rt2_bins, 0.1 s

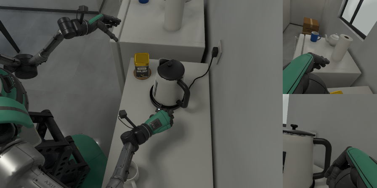R 525 -281 130, 68 34 -65, 73 -36 58, 0, tips 21 44 80, 17 47 124, 6 43 74, -10 40 66, -22 38 60. L 552 92 306, 64 -51 -57, -63 -78 -1, 96, tips 15 13 123, 21 -106 124, 4 -106 125, -13 -107 122, -27 -101 104. Camera 207 -585 927, 30 46 -84, 80 -60 -4

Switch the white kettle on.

0 128 122 132 128 128 128 255 128 128 128 128 128 128 128 128 128 128 128 128 128 128 128 128 128 128 128 128 128 0 128 128 128 128 128 128 128 128 128 128 128 128 128 128 128
